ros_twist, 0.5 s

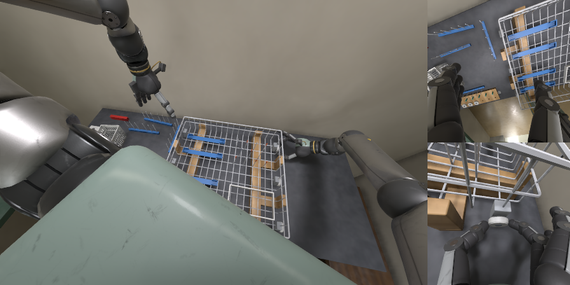R 630 -58 56, -10 76 -64, 87 37 31, 34, tips 0 -27 145, 23 91 137, 0 25 146, -23 91 138. L 343 443 336, 0 0 -100, 0 -100 0, 126, tips 0 76 145, 23 -74 147, 0 -74 147, -23 -74 147. Base. Camera 113 39 734, 45 28 -85, 54 -84 0

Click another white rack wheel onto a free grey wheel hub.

right_twist: {linear: {x: 0.000, y: 0.000, z: 0.000}, angular: {x: 0.00, y: 0.00, z: 0.00}}
right_gripper: {position: 0.046}
right_thumb: {thumb_x: 0.000, thumb_y: -0.015, thumb_z: 0.000}
right_index: {index_x: 0.000, index_y: 0.007, index_z: -0.004}
right_middle: {middle_x: 0.000, middle_y: 0.016, middle_z: 0.000}
right_ring: {ring_x: 0.000, ring_y: 0.008, ring_z: -0.006}
left_twist: {linear: {x: 0.000, y: 0.000, z: 0.000}, angular: {x: 0.00, y: 0.00, z: 0.00}}
left_gripper: {position: 0.126}
left_thumb: {thumb_x: 0.000, thumb_y: 0.000, thumb_z: 0.000}
left_index: {index_x: 0.000, index_y: 0.000, index_z: 0.000}
left_middle: {middle_x: 0.000, middle_y: 0.000, middle_z: 0.000}
left_ring: {ring_x: 0.000, ring_y: 0.000, ring_z: 0.000}
cmd_vel: {linear: {x: 0.000, y: 0.000}, angular: {z: 0.000}}
